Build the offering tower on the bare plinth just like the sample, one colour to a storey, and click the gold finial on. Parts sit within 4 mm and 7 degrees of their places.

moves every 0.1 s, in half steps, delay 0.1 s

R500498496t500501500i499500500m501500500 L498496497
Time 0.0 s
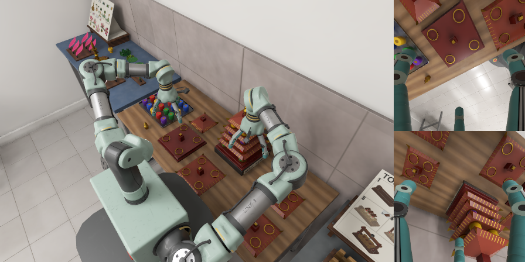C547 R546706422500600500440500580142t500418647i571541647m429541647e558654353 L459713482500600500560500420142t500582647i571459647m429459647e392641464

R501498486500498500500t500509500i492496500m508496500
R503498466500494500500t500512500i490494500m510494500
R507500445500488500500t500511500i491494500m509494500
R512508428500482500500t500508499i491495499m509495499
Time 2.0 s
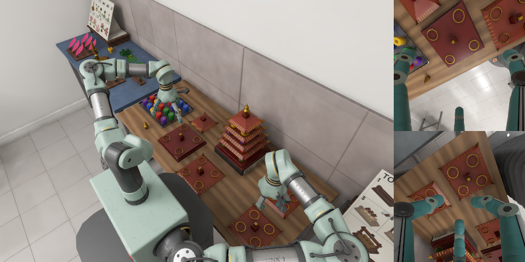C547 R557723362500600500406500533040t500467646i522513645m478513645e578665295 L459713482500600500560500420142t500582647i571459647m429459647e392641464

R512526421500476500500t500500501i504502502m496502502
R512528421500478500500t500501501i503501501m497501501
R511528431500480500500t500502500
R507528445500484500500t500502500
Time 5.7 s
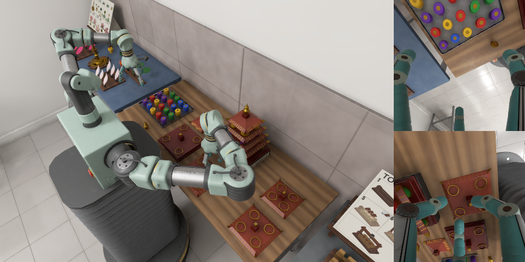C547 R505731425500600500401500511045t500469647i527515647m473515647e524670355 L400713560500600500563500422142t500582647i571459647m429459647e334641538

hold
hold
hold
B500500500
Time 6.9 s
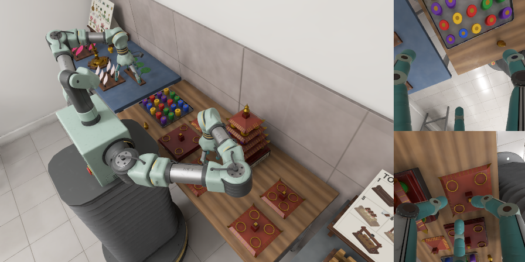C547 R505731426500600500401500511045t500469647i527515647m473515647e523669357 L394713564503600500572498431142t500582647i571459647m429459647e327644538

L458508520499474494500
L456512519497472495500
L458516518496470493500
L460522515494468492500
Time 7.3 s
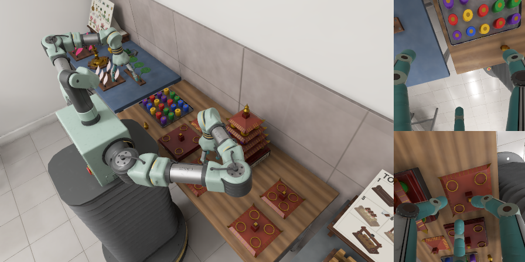C547 R505731426500600500401500511045t500469647i527515647m473515647e523669357 L386715568507600499583494444142t500582647i571459647m429459647e319650536

L464526513494470492500
L469532510491470491500
L477538508491470491500e477558499
L487542505489470492500e484566504
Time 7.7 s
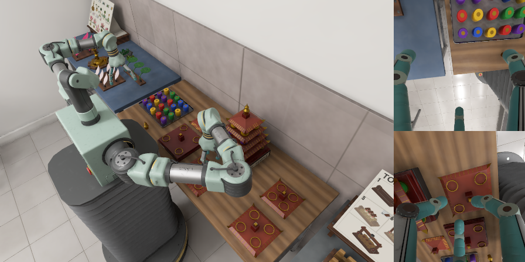C547 R505731426500600500401500511045t500469647i527515647m473515647e523670357 L381722570514599495592485464142t500582647i571459647m429459647e313660535

L496546502487472493500e494574510
L507546501487476493500e503576514
L520548496487478493500e509576518
L531546495487480493500
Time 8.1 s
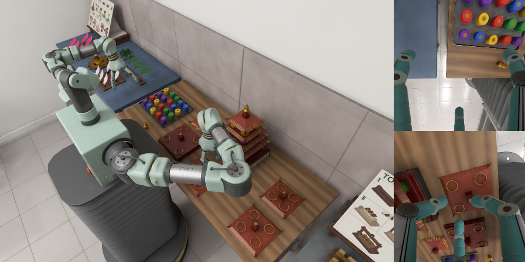C547 R505731426500600500401500511045t500469647i527515647m473515647e523670357 L383731571520597490595478480142t500582647i571459647m429459647e313672537

Re499500503 L543544491486484496500e530572522
L554540491487486498500e540568528
L565532490490490498500e550562530
L572524491493492499500e557550531
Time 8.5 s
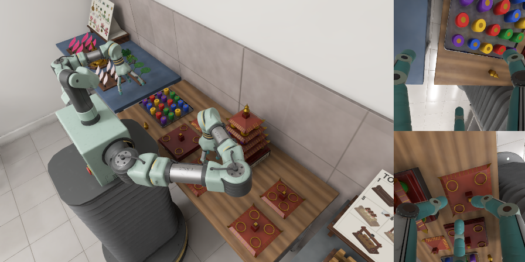C547 R505731426500600500401500511045t500469647i527515647m473515647e523670357 L392737570523596485596476489142t500582647i571459647m429459647e319683541

L574518490494494501500e562538531
L577510491496496505500e569528531
L575504492498498505500e574512533
L570498495502500508500e572506529
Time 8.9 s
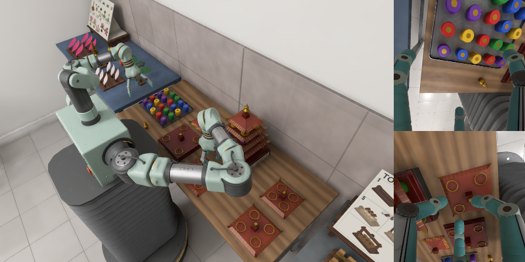C547 R505731426500600500401500511045t500469647i527515647m473515647e523670357 L407740569521596482597478492142t500582647i571459647m429459647e330689547

L562492497503502510500e571494528
L556486499505504509500e570490524
L549482503506504511500e566480521
L546478505508504511500e561476517
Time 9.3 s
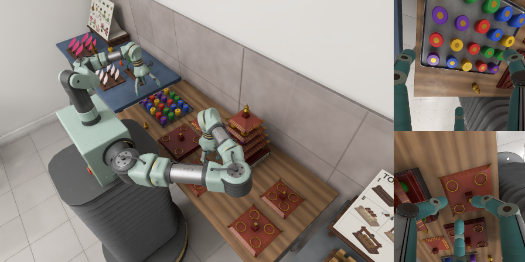C547 R505731426500600500401500511045t500469647i527515647m473515647e523670357 L415739569515597484598483490142t500582647i571459647m429459647e342687551

L540476506511502512500e559468516
L536474508511502512500e555464514
L530472509512502510500e549466510
L525468509512502510500e543468509
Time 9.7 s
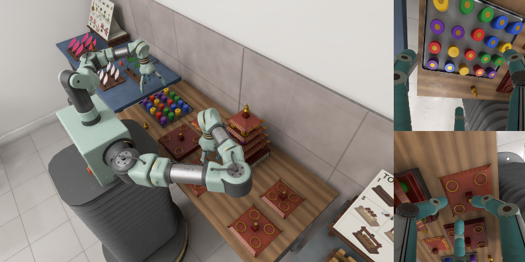C547 R505731426500600500401500511045t500469647i527515647m473515647e523670357 L423734571507599491599492487142t500582647i571459647m429459647e351681553

L519468510511500508500e540468503
L515472510511500508500e536466503
L512476510511498508500
L511476508508500507500
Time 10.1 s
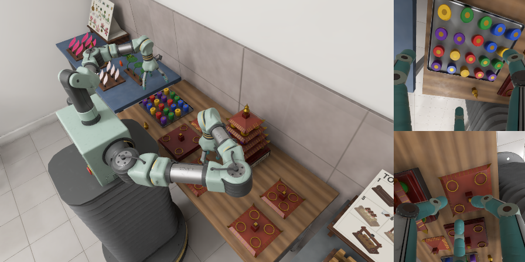C547 R505732426500600500401500511045t500469647i527515647m473515647e523670357 L425730574502600497599498488142t500582647i571459647m429459647e356675554

L508478507507500505500
L505484504
L501490502504500503500
L500494500
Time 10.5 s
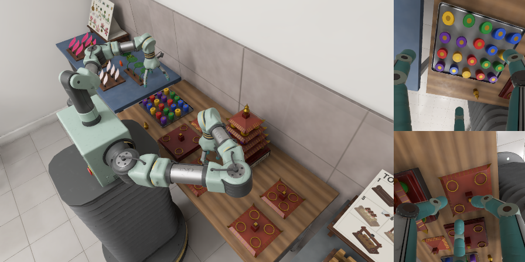C547 R505731426500600500401500511045t500469647i527515647m473515647e523670357 L426728575500600499599500487142t500582647i571459647m429459647e359673554

hold
hold
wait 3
L497496495
L497494495
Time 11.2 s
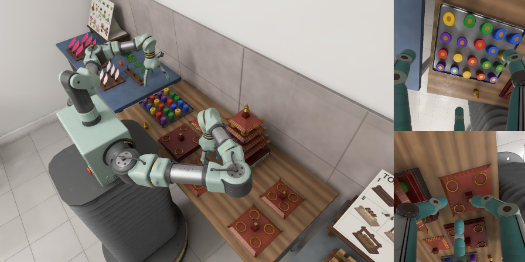C547 R505731426500600500401500511045t500469647i527515647m473515647e523670357 L426728575500600500599500487142t500582647i571459647m429459647e359673554

hold
hold
hold
L507508505t500497500i497502500m503502500
L518520513t500488500i490506500m510506500
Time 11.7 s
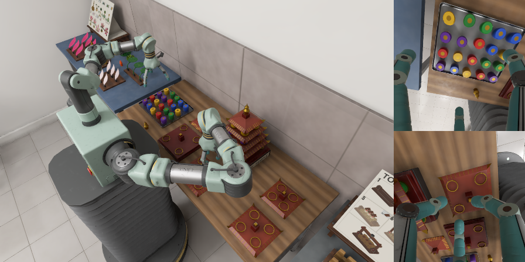C547 R505731426500600500401500511045t500469647i527515647m473515647e523670357 L426727575500600500599500487142t500582647i571459647m429459647e359673554

L531538520t500488500i490506500m510506500
L537548523t500490500i490505500m510505500
L538556525502498499500t500493500i491505500m509505500
L538558525t500494500i490506500m510506500
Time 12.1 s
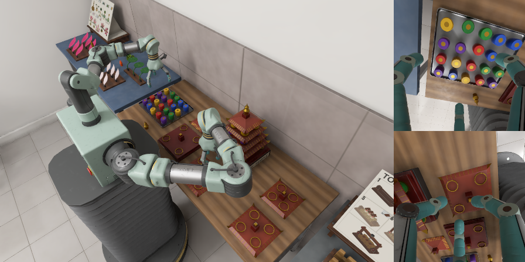C547 R505731426500600500401500511045t500469647i527515647m473515647e523670357 L432735578499600499599501487121t500569647i559466647m441466647e366677555

L537560526t500495500i491506500m510506500
L536558524t500494500i491506500m509506500
L536558524t500493500i490506500m510506500
L537560523t500492500i490505500m510506500
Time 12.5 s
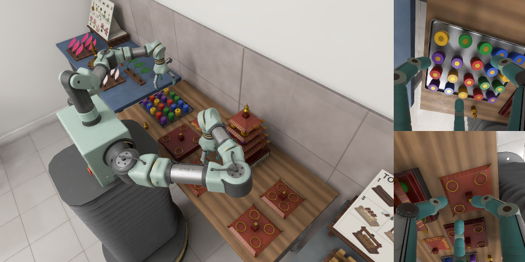C547 R505731426500600500401500511045t500469647i527515647m473515647e523670357 L438746583500600500599500488099t500561647i548472647m452472647e375682554

L535562522t500492500i490505500m510506500
L532560521t500492500i490506500m510506500
L525552516t500492500i490506500m511506500
L517540511t500492500i489506500m511506500
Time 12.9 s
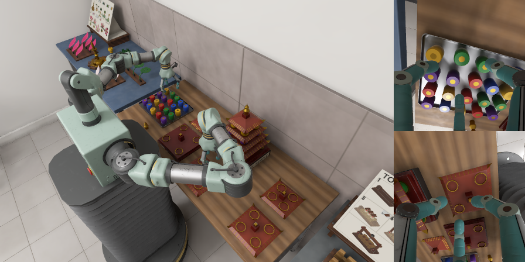C547 R505731426500600500401500511045t500469647i527515647m473515647e523670357 L445757588500600500599500488075t500552647i537479647m464479647e385688552

L507522505t500489500i490506500m510505500
L503508501t500488500i495503500m505503500
Lt500488500i496502500m503502500
Lt500491500
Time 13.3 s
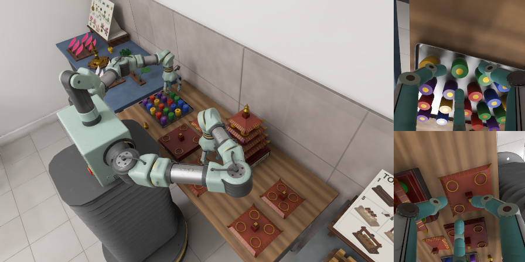C547 R505731426500600500401500511045t500469647i527515647m473515647e523670357 L447761589500600500599500488051t500539647i527484647m474485647e387690552

Lt500493498i489506497m510506497
L499500498t500496500i499501500m501500500
L498514496t500493498i493504497m508504497
L497532495t500498501i504498501m496498501
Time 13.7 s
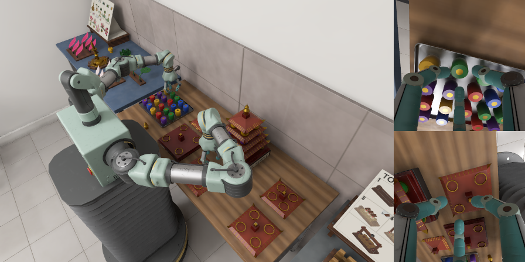C547 R505731426500600500401500511045t500469647i527515647m473515647e523670357 L447762589500600500599500488037t500530646i521488646m478487646e388691551

L497542495
L498540496t500498501i499501502m501501502
L499526498t500489500i496502501m503502501
L499512498t500496500i498501500m502501500
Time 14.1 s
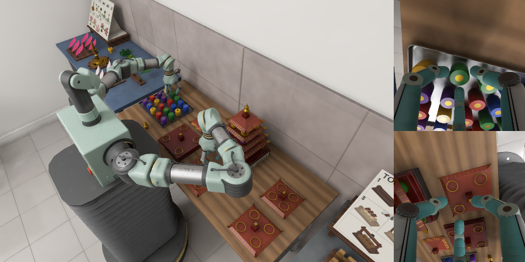C547 R505731426500600500401500511045t500469647i527515647m473515647e523670357 L447769589500600500599500488037t500527647i523487647m477487647e389695551

Lt500494498i493504497m507504497
Lt500489494i484510491m517510491
L496500497t500482491i476514486m524514486
hold
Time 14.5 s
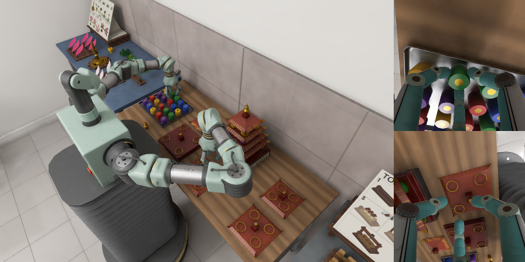C547 R505731425500600500401500511045t500469647i527515647m473515647e523670357 L447770589500600500599500488030t500523646i520488646m480488646e389695550

hold
L496476497
L497454495
L501430472
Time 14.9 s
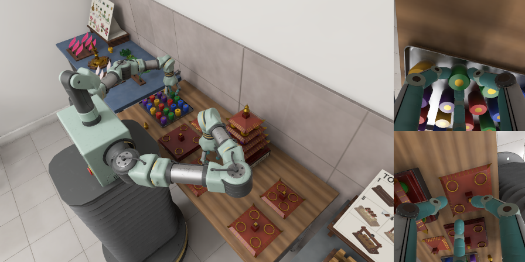C547 R505731426500600500401500511045t500469647i527515647m473515647e523670357 L447767589500600500599500488030t500523646i520489646m480488646e388694551

L506424443
L510438408
L515458383
L516476369
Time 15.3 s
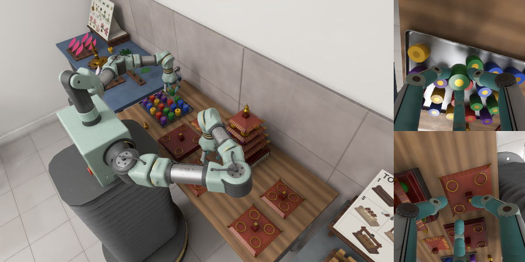C547 R505731425500600500401500511045t500469647i527515647m473515647e523670357 L448757575500600501599500488030t500522646i520489646m480488646e382688553

L516484364
L516486364
L518486364
L518486364
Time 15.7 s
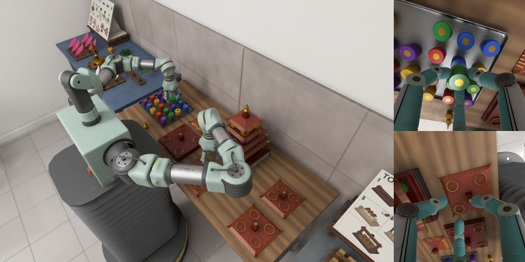C547 R505731426500600500401500511045t500469647i527515647m473515647e523670357 L452754552500600501599500488030t500522646i520489646m480488646e381688553

L516486364
L516486364
L516486364
L516488364
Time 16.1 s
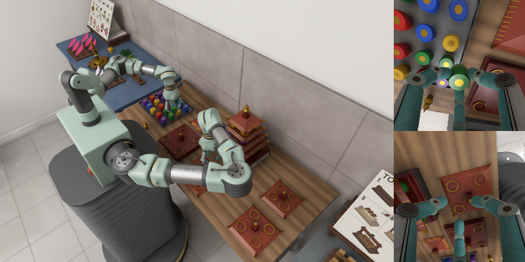C547 R505731425500600500401500511045t500469647i527515647m473515647e523670357 L455752528500600501599500488030t500522646i520489646m480488646e389688551

L516488364
L516486364
L516486364
L517486366
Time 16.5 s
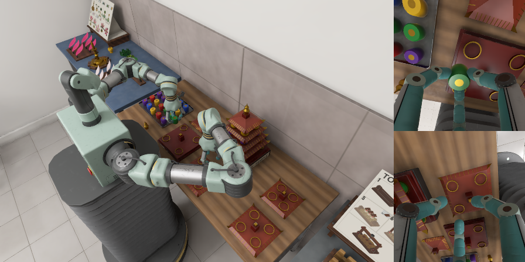C547 R505731425500600500401500511045t500469647i527515647m473515647e523670357 L458750504500600501599500488030t500522646i520489646m480488646e403690546

L514488365
L515494367
L514504370i477512487
L513528384e577544432
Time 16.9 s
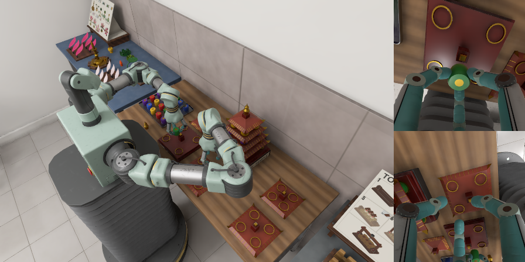C547 R506731425500600500401500511045t500469647i527515647m473515647e523670357 L462749480500600501599500488030t500522646i520489646m480488646e420692536

L510548404
L504556439
L502550470499500498500
L498530492
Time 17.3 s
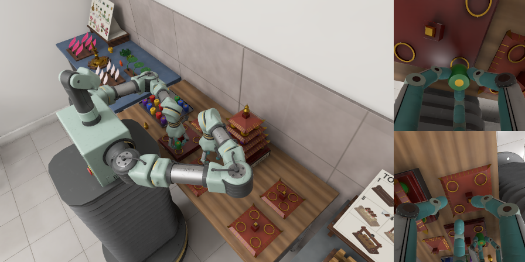C547 R506732425500600500401500511045t500469647i527515647m473515647e523670357 L463758467500600501599501488030t500522646i520488646m480488646e428701527

hold
hold
hold
hold
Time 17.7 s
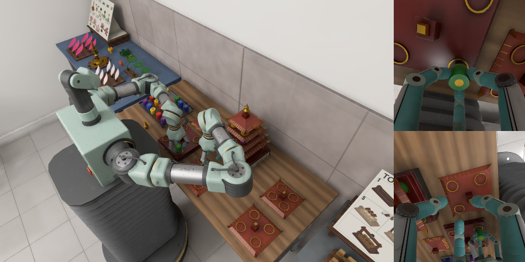C547 R505731425500600500401500511045t500469647i527515647m473515647e523670357 L463760467500600500599500488030t500522646i520488646m480488646e428702527

hold
hold
L497498504m523512487
hold
hold
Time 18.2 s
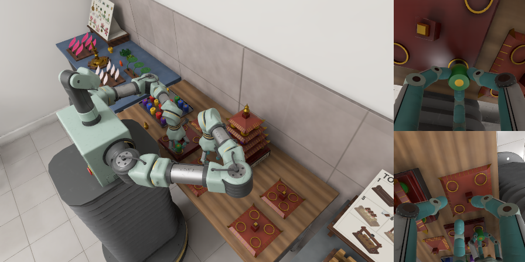C547 R506731425500600500401500511045t500469647i527515647m473515647e523670357 L463760467500600500599500488030t500522646i520488646m480488646e428702527

hold
L496506500
L493514499
L493518499
L494516501
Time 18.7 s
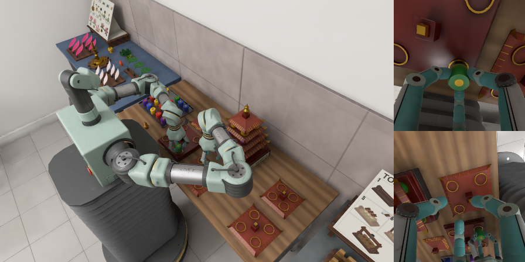C547 R506731425500600500401500511045t500469647i527515647m473515647e523670357 L463762467500600500599500488030t500522646i520488646m480488646e427704527

L496516502
L498514501
L497508499
hold
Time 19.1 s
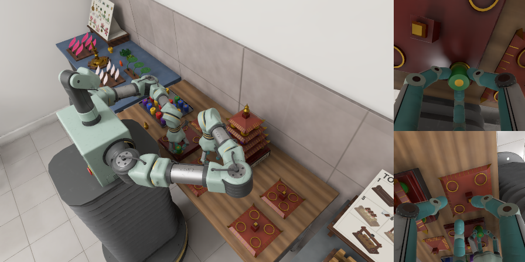C547 R505731425500600500401500511045t500469647i527515647m473515647e523670357 L463765467500600500599500488030t500522646i520488646m480488646e427705527

L497500499t500483492i477511487m523512487
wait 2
Lt500491497i488506495m512506495
L497498499t500501500i500501500m500501500
Lt500502500i501500500m499499500
L497494499t500503500i502499500m498499500
L498478501t500503500i502498500m498499500
L497458506m498499500
L495440528500498500500i501499500
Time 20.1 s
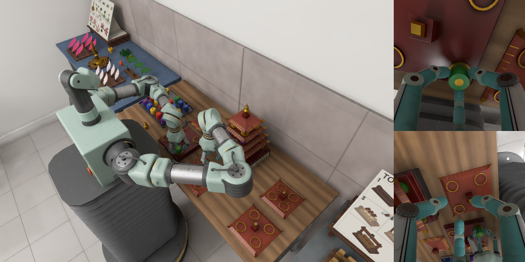C547 R506731425500600500401500511045t500469647i527515647m473515647e523670357 L463763467500600500599500488036t500526646i523487646m477487646e427703527

L492436557500496500500
L491448589500492500500t500501500i501500500m499500500
L490470612500488500500i502500500
L487490625500488500500t500502500m499500500
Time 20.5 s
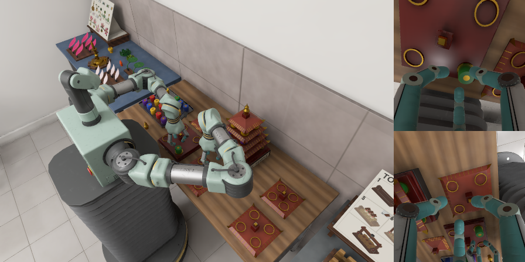C547 R505731425500600500401500511045t500469647i527515647m473515647e523670357 L462753480500600500600500492039t500528646i524486646m476486646e419696536

L487498629500488500500
L487502629500488500500m499499500
L488504626500486500500e420496541
L488504626502486499500e425500533
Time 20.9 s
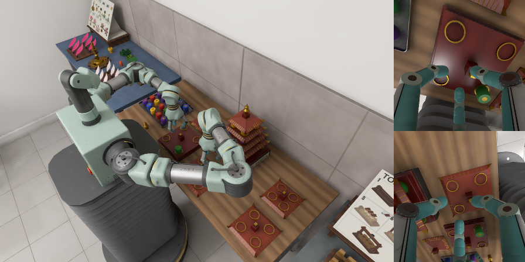C547 R505731425500600500401500511045t500469647i527515647m473515647e523670357 L460754501500600500600500499041t500529646i525486646m475486646e404693546

L488504626502486499500e431498528
L487504627502488499500
L488504626500488500500
L488504626500488500500
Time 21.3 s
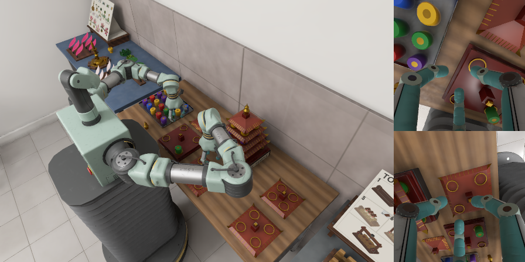C547 R505731425500600500401500511045t500469647i527515647m473515647e523670357 L458755523500600500600500507042t500529646i525486646m475485646e392692550

L488504626500488500500
L488504626502488499500
L488504626502486499500
L488504626502486499500
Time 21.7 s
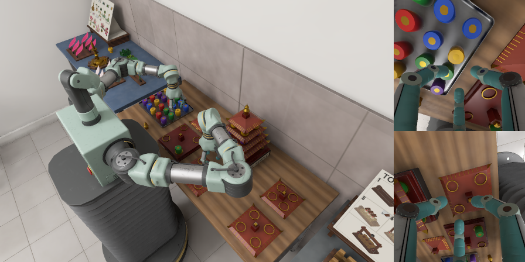C547 R505731425500600500401500511045t500469647i527515647m473515647e523670357 L456756549500600500599500516042t500529646i525486646m475485646e386691552

L488504626502486499500
L488508618502488499500
L490514605502490499500
L493518576502492499500
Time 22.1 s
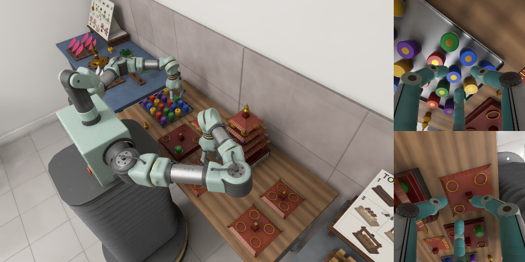C547 R505731426500600500401500511045t500469647i527515647m473515647e523670357 L455758568500600500597500523042t500529646i525486646m475485646e386690552

L494520548
L496512522
hold
hold
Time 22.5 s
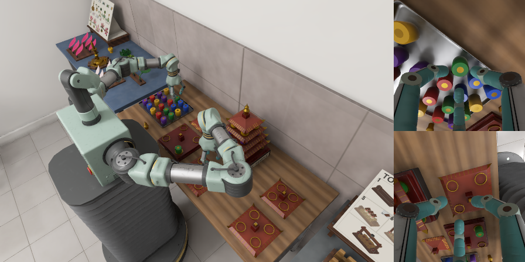C547 R505731426500600500401500511045t500469647i527515647m473515647e523670357 L454761577501600500597499526042t500529646i525486646m475485646e388691551

L499498498500498500500
hold
hold
L500516496
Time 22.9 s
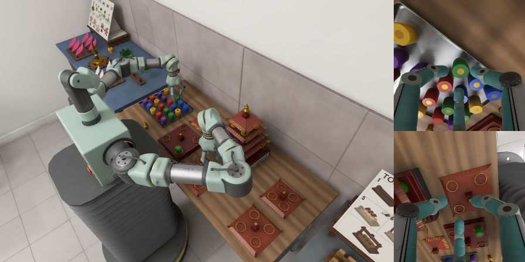C547 R505731425500600500401500511045t500469647i527515647m473515647e523670357 L454761577500600500596500527042t500529646i525486646m475485646e389692551

L502534495
L502546495
L501542497t500497500i497501500m503502500
L499528498t500489500i490505500m510506500
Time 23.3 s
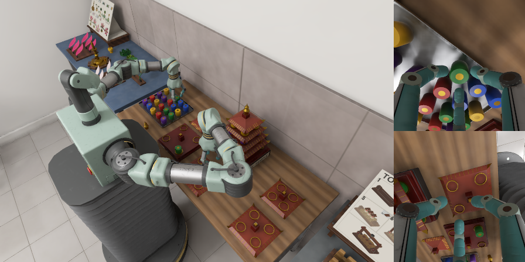C547 R505731425500600500401500511045t500469647i527515647m473515647e523670357 L455768577500600500596500527041t500529646i525486646m475485646e390695550

L499514498
Lt500498500i496502499m504502499
Lt500493496i489507494m511507494
Lt500486492i480512488m520512488
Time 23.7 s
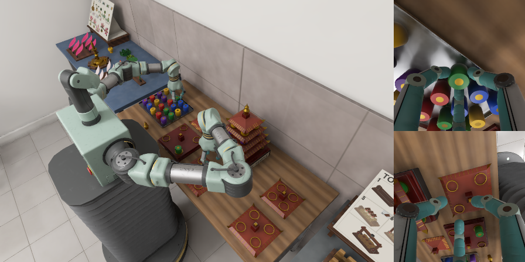C547 R505731425500600500401500511045t500469647i527515647m473515647e523670357 L455770577500600500596500527032t500524647i521488647m480488647e390697550

Lt500482491i477513486m522513486
Lt500483492
L499496498
L497478499i479513488m521512488
L498458496
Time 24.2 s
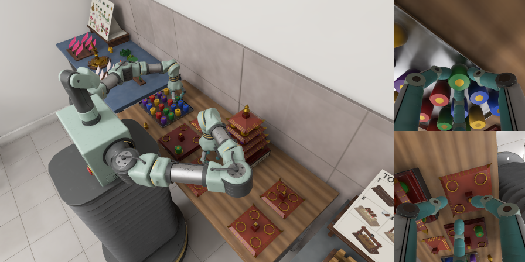C547 R505731426500600500401500511045t500469647i527515647m473515647e523670357 L455770577500600500596500527030t500523646i520489646m480489646e390696550

L503430485
L509416466
L520426432
L530450404
